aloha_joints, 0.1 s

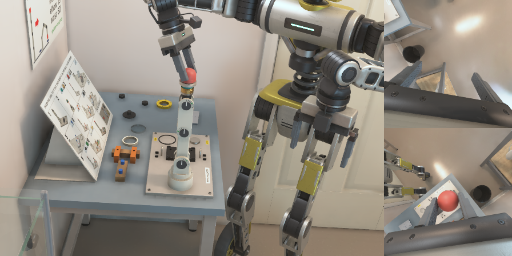R joints 99 54 -85 96 117 -86 127, 448 -182 393, -5 42 -91, 99 13 1, 43. L joints 90 38 -75 77 -93 104 -142, 528 235 354, 0 0 -100, 0 100 0, 110. Torso joints 455. Base. Camera 1469 452 936, -74 -44 -51, -55 83 8
[1.569, 0.668, -1.317, 1.340, -1.631, 1.816, -2.477, 1.00, 1.732, 0.934, -1.487, 1.678, 2.037, -1.500, 2.221, 0.39, 0.455, 0.000, 0.000, 0.000]

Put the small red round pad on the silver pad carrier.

[1.568, 0.667, -1.318, 1.337, -1.632, 1.814, -2.480, 1.00, 1.719, 0.933, -1.492, 1.682, 2.029, -1.487, 2.219, 0.27, 0.455, 0.000, 0.000, 0.000]
